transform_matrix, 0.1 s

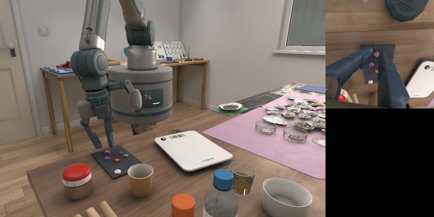R 515 -236 36, -1 12 -99, -5 99 12, 20. Base. Camera 1151 -275 346, -90 31 -31, 33 94 0
matrix: -0.999 -0.052 -0.012 0.515 -0.053 0.991 0.121 -0.236 0.006 0.121 -0.993 0.036; gripper: 0.020
base: 0.000 0.000 0.000

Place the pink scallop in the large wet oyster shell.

matrix: -0.999 -0.053 -0.011 0.518 -0.054 0.992 0.114 -0.239 0.005 0.114 -0.993 0.030
